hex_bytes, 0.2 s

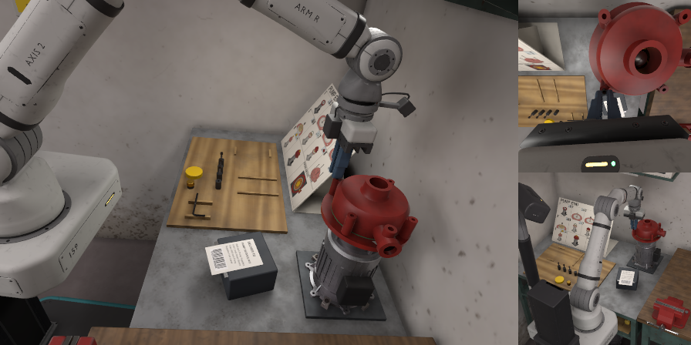R 193 342 513, 0 100 0, 11 0 -99, 8. Base. Camera 637, 6 58 81, 99 -11 0

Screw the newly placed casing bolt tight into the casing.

80B7E0801803800CC4FFF800800800
